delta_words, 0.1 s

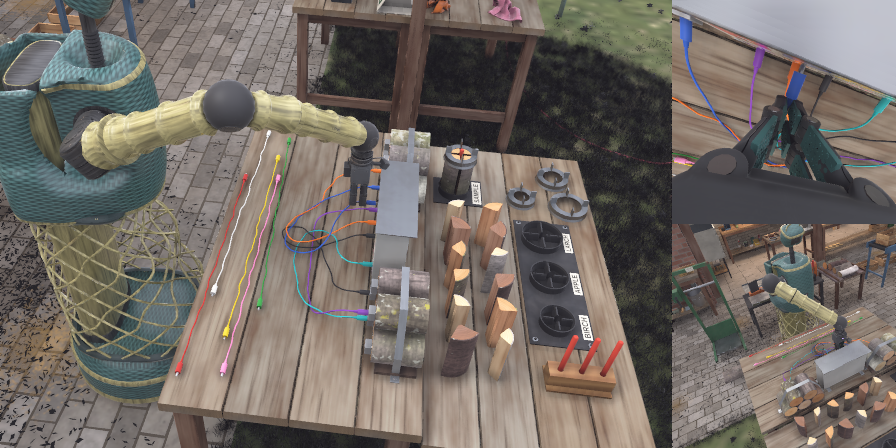R 124 1270 1494, 0 100 0, -6 0 -100, 6. Base. Camera 1405, 3 68 74, 100 -5 0

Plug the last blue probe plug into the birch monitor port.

R right 6 near 1 tipaway 0 close 5 B500500500
